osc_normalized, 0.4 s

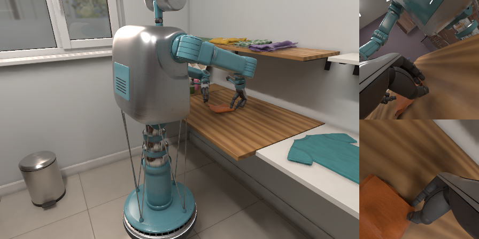R 537 -87 799, -45 12 -88, 85 -23 -47, 15, tips 14 16 125, 17 48 125, 6 44 74. L 446 100 819, -27 -41 -87, 47 73 -49, 16, tips 15 -31 125, 21 -62 126, 4 -62 125. Base. Camera -500 -982 1328, 51 75 -41, 82 -57 -2

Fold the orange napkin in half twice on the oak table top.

[-0.057, 0.018, 0.003, 0.000, 0.000, 0.000, 0.69, 0.000, 0.000, 0.000, 0.000, 0.000, 0.000, 0.000, 0.000, 0.000, 0.000, 0.000, 0.000, 0.000, 0.000, 0.000, 0.66, 0.000, 0.000, 0.000, 0.000, 0.000, 0.000, 0.000, 0.000, 0.000, 0.000, 0.000, 0.000]
